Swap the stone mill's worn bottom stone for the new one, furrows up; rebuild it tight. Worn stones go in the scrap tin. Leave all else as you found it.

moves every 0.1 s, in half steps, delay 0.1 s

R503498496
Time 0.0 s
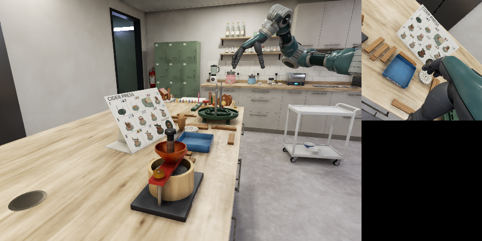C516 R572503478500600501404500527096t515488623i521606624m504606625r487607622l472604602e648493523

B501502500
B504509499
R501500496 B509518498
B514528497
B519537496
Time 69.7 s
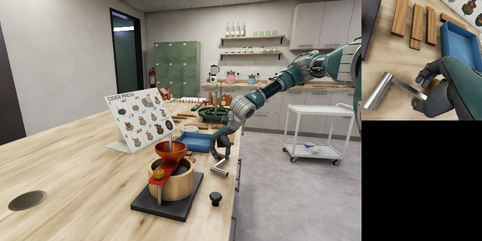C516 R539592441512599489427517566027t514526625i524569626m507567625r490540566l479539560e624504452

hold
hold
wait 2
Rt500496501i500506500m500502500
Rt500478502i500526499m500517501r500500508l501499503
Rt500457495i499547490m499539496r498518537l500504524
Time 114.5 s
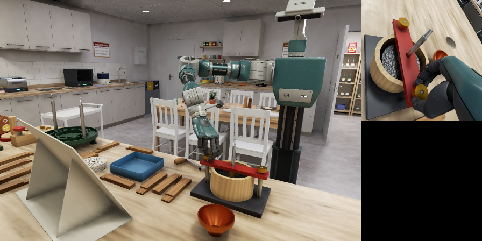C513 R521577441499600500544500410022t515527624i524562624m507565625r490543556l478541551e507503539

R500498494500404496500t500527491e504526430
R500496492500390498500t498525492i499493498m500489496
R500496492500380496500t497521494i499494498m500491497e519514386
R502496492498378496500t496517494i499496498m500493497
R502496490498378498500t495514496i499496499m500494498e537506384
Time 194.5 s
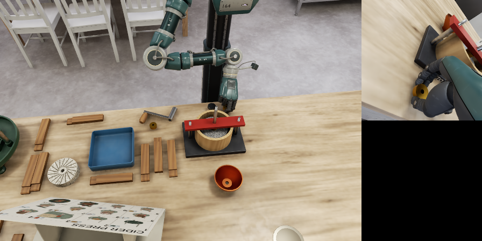C553 R549722437486599495501495400022t516528624i523563624m506566625r490543556l478541551e472671462

Rt500499500i500501500m500501500
Rt500499500i500502500m500501500
Rt500499500i500502500m500502500
Rt500498500i500503500m500502500
Rt500492500i500508501m500508500r500499502l500499501
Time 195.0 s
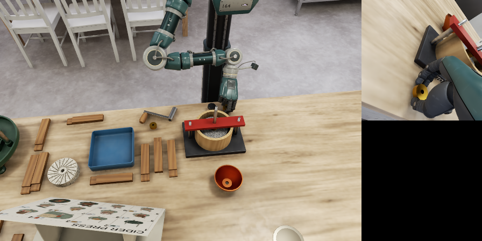C553 R549722437486599495501495400027t516526625i523566625m506569625r490543556l478541551e472671462

Ri500508501r500499504l500499503
Ri500507500m500505500r501497505
Rt499498500r500499506l501498506
Ri500502500l500500503
Rr500500504l500500503
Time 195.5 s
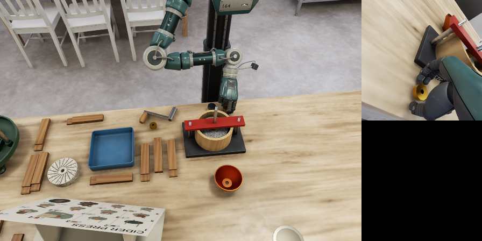C553 R549722437486599495501495400042t515518625i523575625m506576625r490540562l478539556e472671462

Rl500500502
Rr500500502l501499503
Rl501500501
Rr500500501l501500501
hold
R502494501
R502478501
R502464501
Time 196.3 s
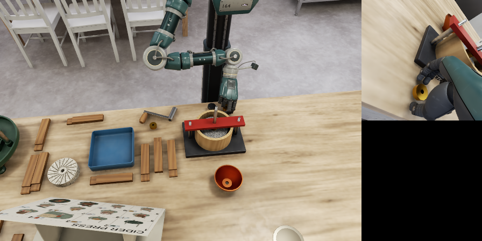C553 R549722437486599495501495400043t515518625i523576625m506576625r490540566l479539560e472671462

R502460504
R502468504
R502482504
R502494501
hold
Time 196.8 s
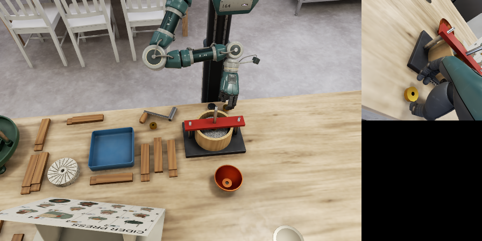C553 R549714437486599495501495400043t515518625i523576625m506576625r490540566l479539560e472669460

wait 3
Rt500498500i500503500m500497499
Rt500490501i498512501m499484490
Rt500479501i495522501m499472474
Rt500474499i494522499m500474462
Rt501480497i494517497m501484465
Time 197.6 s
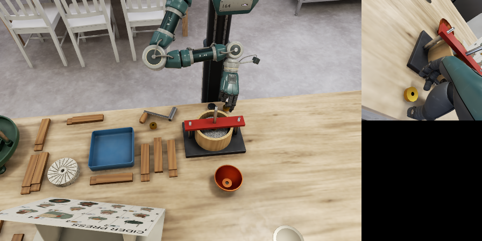C553 R549714437486599495501495400055t515503626i520594627m505553607r490540566l479539560e472669460

Rt500489497i496508497m501496478
Rm501497490
Rm500499494
hold
hold
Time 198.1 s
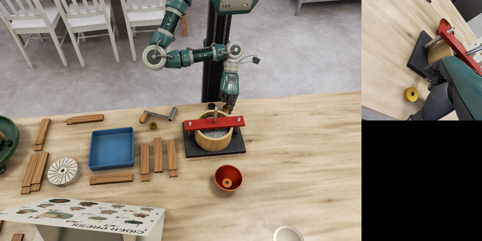C553 R549714437486599495501495400070t515488623i515603625m506543576r490540566l479539560e472669460

hold
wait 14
R498480496499498497500t501508502i500497501e487484494
R492460487500498493500t501514502i500492501e473472494
R484432477500496483500t500516501i500488501e453456497
R479412471499494477500t500512500i500490500e437446507
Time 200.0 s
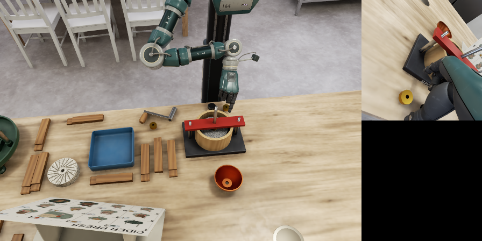C553 R548709435490599495502495400057t516497625i515597626m506543575r490540566l479539560e470667459

R477396467499492470500t500509500e424436516
R476394464500492468500t500505500i500494499e420430525
R476396464501492464500t500509500i500497500m500500499e417428535
R476396461502490462500t501523497i501482499m500500497r500500498l500500498
R471402454502490462500t500499500i500498500m500501500r499500500l500499500
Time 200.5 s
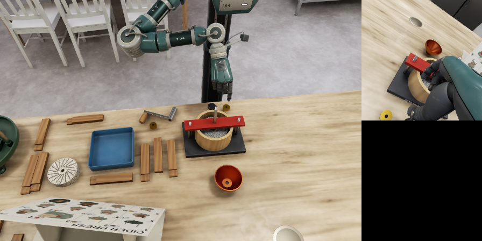C553 R542683426518598495507493400038t515512625i515586626m506543574r490540566l479539560e452651464

R464412443502490462500t500493500r500500501l500500501
R456438426503490463500i499507500m500500501r500500501l500500501
R451464413502490465500
R450486410502492470500
R455502421503494475500
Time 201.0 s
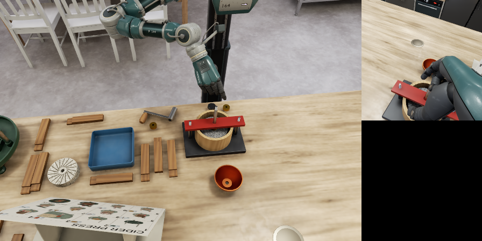C553 R532666408547588500514492401040t515509624i515584626m506544574r490540566l479539560e437637476

R470516448502496482500
R485524475500498490500
R496520495
hold
R503500502500502500500
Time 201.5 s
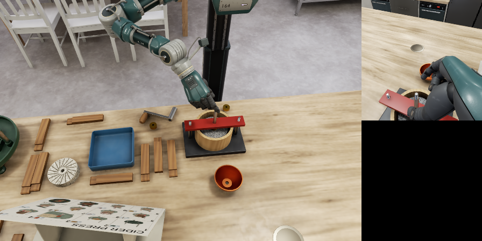C553 R526670398556583502516491402040t515509624i515584626m506543574r490540566l479539560e435638479

hold
hold
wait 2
R502516504
R499534504
R499558504
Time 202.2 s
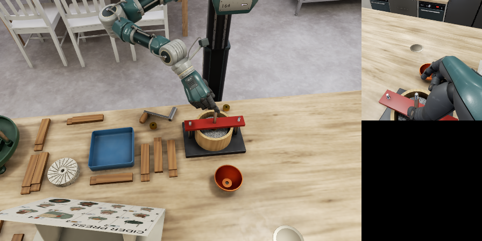C553 R526670398556583501515491402040t515509624i515584626m506543574r490540566l479539560e435638479

R499572504
R502580504e505520503
R503580502500500500500
R503568502
R502556504
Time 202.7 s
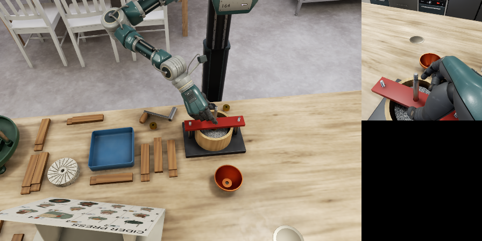C553 R526688398556583502516491402040t515509624i515584626m506543574r490540566l479539560e437643480

R501538503500500500500
R502526504
R503512502
hold
hold
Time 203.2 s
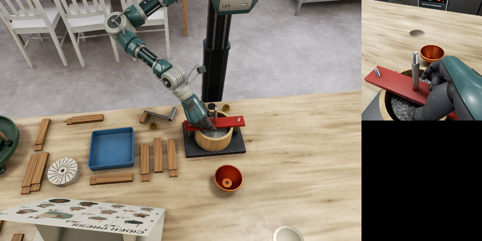C553 R526698398557582502516492402040t515509624i515584626m506543574r490540566l479539560e438647481

hold
Rt500507500i500495500
Rt500513500i500489500
Rt500513500i500488500
Rt500510500i500489500
Rt500499500i501498500
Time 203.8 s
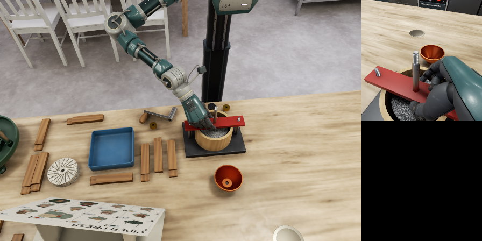C553 R526698398557582502516492402025t515520624i515576626m506543574r490540566l479539560e438647481

Rt500506499i501491498m500500498r500500498l500500498
Rt501514497i502484496m500500497r500500497l501500497
Rt501517496i502481495m500500497r500500497
Rt501520495i502478495m500500497r500500497l501501497
Rm500500497r500500497
Rm500500497r500500497l500500498
Rm500500497r500500497l500500498
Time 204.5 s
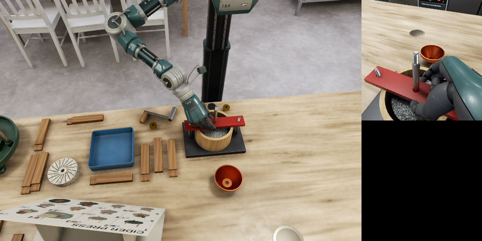C553 R526698398557582502516492402023t515521624i514574625m506543568r490540561l479540555e438647481

hold
R501492503m500500497r500501497l500501498
R501478503
R503462502
R503452502m500501498r500501498l500501498
R501450503
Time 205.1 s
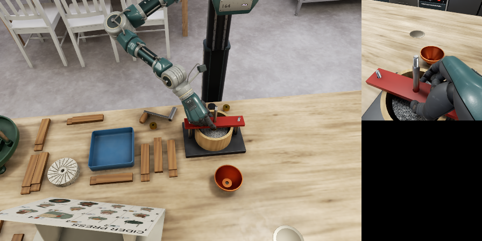C553 R526695398556582502516492402023t515521624i514574625m506543565r490541558l479541552e437646481

R501446503t502520496i503480495
R502456504m500501499r499502499
R505456503t499487504i499513504m500499508r500499508l501498506
R507464505i498518504r500498508
Ri498519504
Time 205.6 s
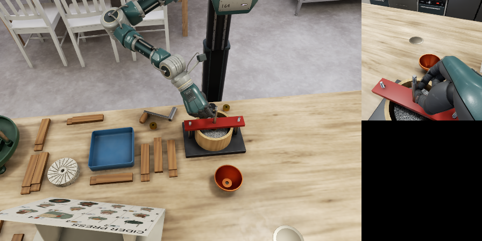C553 R525684398557582502515492402000t516539621i516557623m506544564r490542557l478541552e436642481

Ri499504500m500500503l500500502
Ri500497500m500500502r500500502l500500502
Rt500496500i501498499m500500502
R503508502504502498500t499491501i500505500m500500502r500500502l500500502
R503516502508504496500t500486501i500512500m500500502
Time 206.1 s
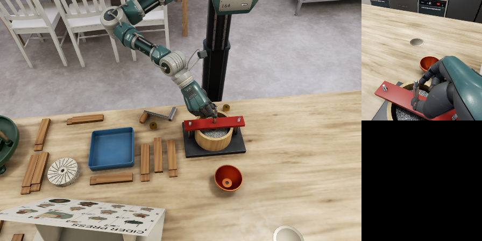C553 R526681398557582502516492402018t515524624i515571626m506543572r490540565l479539558e436641480

R502522501509506494500t500487500i500512500m500501502
R500522500509506494500
R500522500508506496500
R502518501507506497500
Rt500499500
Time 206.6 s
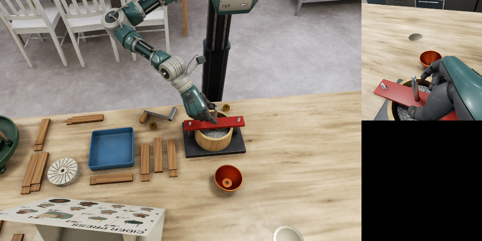C553 R525686398561579505511498401038t515510624i515584626m506544575r490540566l479539559e437643480

hold
R503498502500500500500
hold
hold
R501514503
R501530503
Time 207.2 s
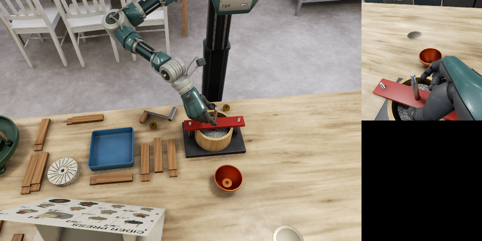C553 R526688398561579506509500400040t515509624i515584626m506544575r490540566l479539559e437644480

R501542503500502500500
R502540504
R502534504
R503524502
R503514502
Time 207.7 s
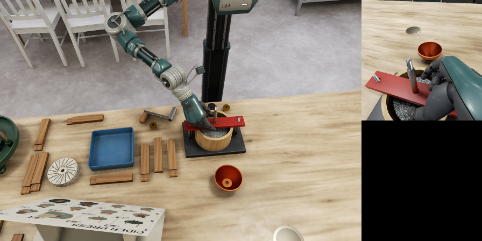C553 R525697398561579505509500400040t515509624i515584626m506544575r490540566l479539559e438647481

hold
hold
Rt500506500i500495500
Rt500511500i500489500
Rt500512500i500488500
Rt500510500i500489500
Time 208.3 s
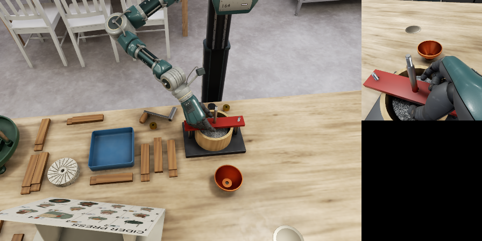C553 R525698398561579505509500400033t515514624i515579626m506544575r490540566l479539559e438648481

Rt500498500i500498500
Rt501505499i501491498m500500498r500500499l500500499
Rt501513497i502484496m500500497r500500497l500500497
Rt501518496i502481495m500500497
Rm500500497r500500497
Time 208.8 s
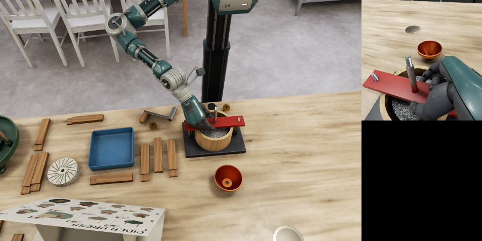C553 R525698398561579505509500400024t515519624i516573625m506544572r490540564l479539557e438648481

Rt501520496i502479495m500500497r500500497l501501498
Rm500500497l501501498
Rm500500497r500500497l501501498
Rm500500497r500500497l500500498
R502492504
R502478504m500500497r500501498l500500498
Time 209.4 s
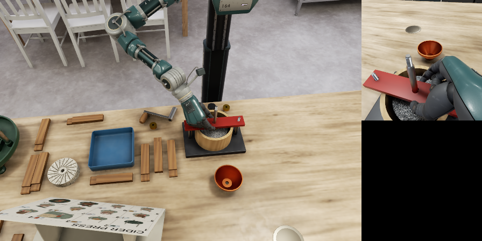C553 R525698398561579505509500400024t515520624i515573625m506544567r491540559l479540553e438648481

R502462504
R501450503m500500497r499501498
R501448503m500501498r499501499l500501499
R501450503
R502448501
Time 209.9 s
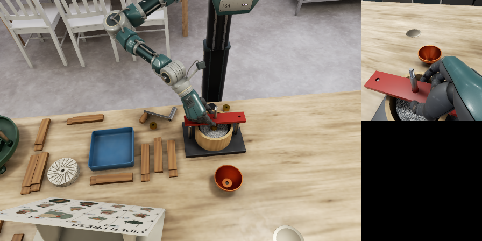C553 R525690398561579506509500400024t514520624i515574626m506545563r490541557l479541551e437645481

R501450503t502518496r500501499l500501499
R501450503
R501452503
R501450503
R501450503
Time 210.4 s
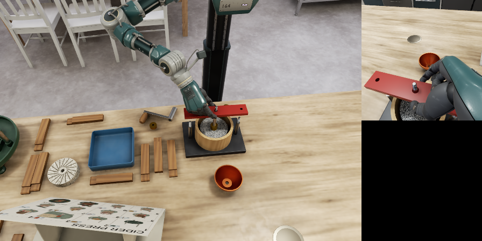C553 R525679398561579505509500400024t514520624i515574626m506545563r490542556l478542551e436641480

R502450504
R505452503e497480493
R521462512
R545478526
R571492542
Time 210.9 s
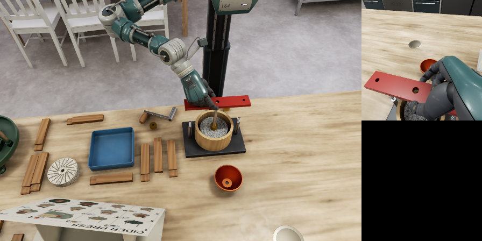C553 R527668399561579505508500400024t514520624i515573626m506545563r490542556l478542551e435637479

R586496552
R594500557
R596504559
R594512557
R592524556499498502500
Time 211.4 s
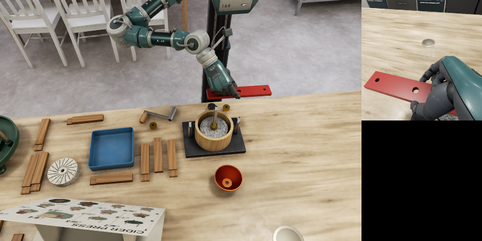C553 R549669412562579505509500400024t514520624i515573626m506545563r490542556l478542550e442645472

R587540553
R581554548e555558480
R571566544e552560492
R564576541e548562504
R559584538e546564515
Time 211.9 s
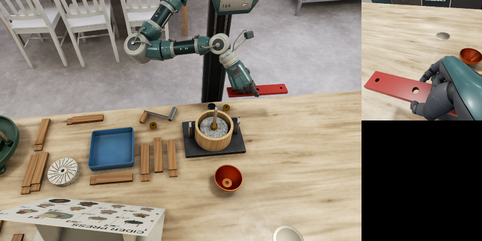C553 R570682424561579506510500400024t514520624i515573626m506545563r490542556l478542550e457660465

R557586534e545562519
R555588533e545560523
R555588533e545556526
R555586533e546552529
R553584532e546548529
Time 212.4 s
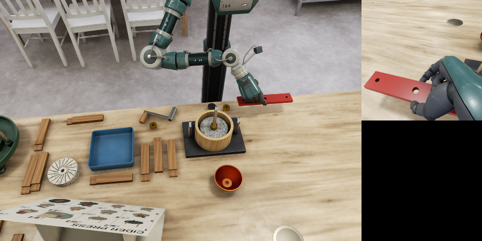C553 R585707433561579506510500400024t514520624i515573626m506545563r490542556l478542550e472678471

R544572528e538540526
R528556519e524528521
R515538510e511516515
R505528503e505508511
R502518501e501504506
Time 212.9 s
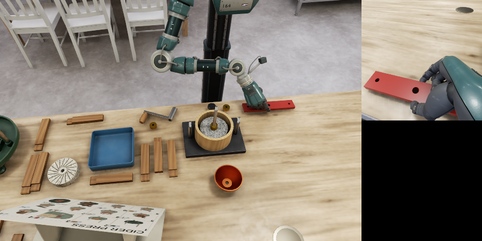C553 R592721437561579506510500400024t514520624i515573626m506545563r490542556l478542550e478685476

R501508503e499500502
Re500498500
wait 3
R502500501t502514497i502484496r500501500
Rt501505499i501494499
Rt500499500i500501500r500499500
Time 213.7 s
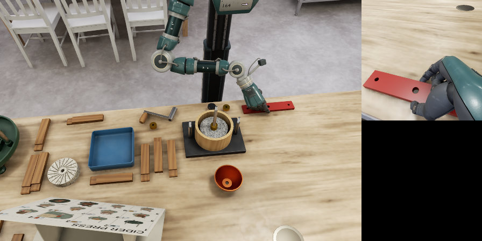C553 R592723437561579506510500400024t514519624i515573625m506545563r490542556l478542550e478685477

Rt500499500i500502500r500499500
Rt500499500i500502500
Rt500498500i500502500
Rt500495500i500505500m500499502r500500501l500499501
Rt500491500i500509500m500499505r500499504l501497503
Rt501493500m500498507l500498504
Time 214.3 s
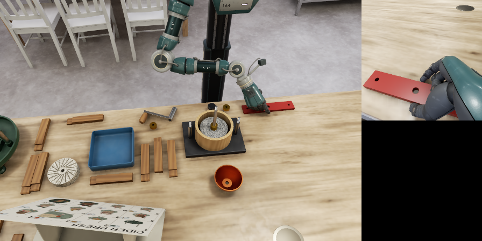C553 R592723437561579506510500400032t514515624i514578626m506544564r490541557l478542551e478685477

Rm500499507r500499507l501498506
Rm500500506
Rl500500504
Rr500500502l500500502
Rm500500501r500500502l500500502
Ri501500500
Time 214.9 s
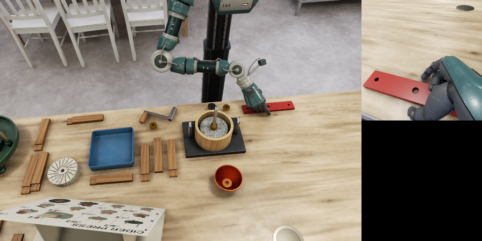C553 R592723437561579506510500400040t515509624i515585626m506543574r490540565l479539559e478685477

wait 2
R502484501
R502468501
R502460501
R502466504
R502478504
